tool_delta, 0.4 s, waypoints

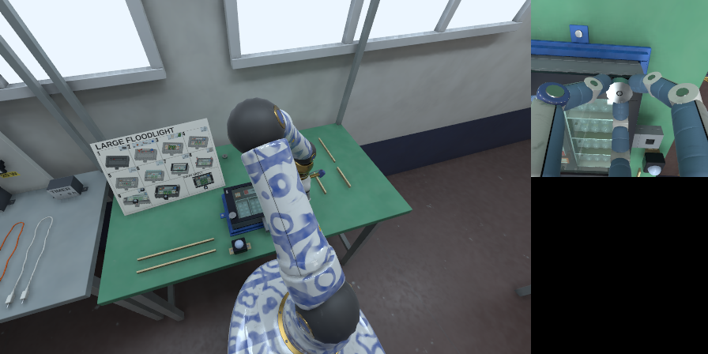R 116 723 493, 1 100 1, -17 1 -99, 20, tips 0 -18 146, 16 10 146, -15 10 146. Base. Camera 1606, 0 77 64, 100 0 0

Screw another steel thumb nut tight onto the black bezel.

R500499499500500500486t500510495i489490493m510486493 B500500500
